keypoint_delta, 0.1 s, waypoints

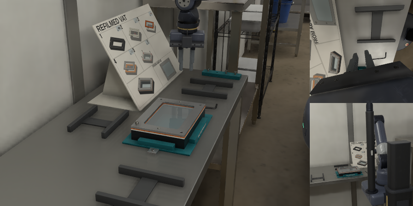R 101 416 1243, -1 100 0, 100 1 -9, 22. Base. Camera 1382, 0 40 91, 100 1 0

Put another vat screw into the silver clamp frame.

R554508611503500510500500494 B500499500
